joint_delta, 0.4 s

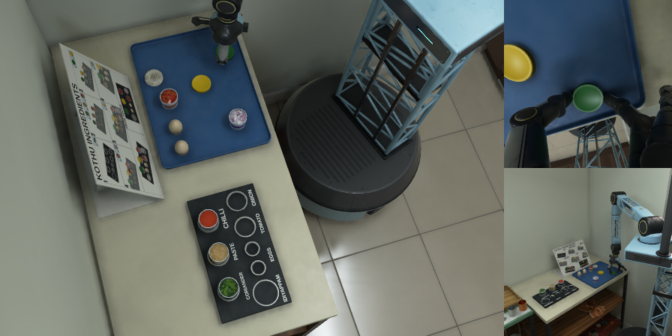R joints 43 71 1 116 4 -9 86, 411 -325 28, 2 -2 -100, -68 -74 0, 55, tips 0 -40 176, 30 121 160, 0 38 178, -30 122 159. Torso joints 825. Camera 1029 518 1702, -25 -26 -93, -81 59 6

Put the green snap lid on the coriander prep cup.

R472457502534509509496484t500503499i500489509m500494499r500487509
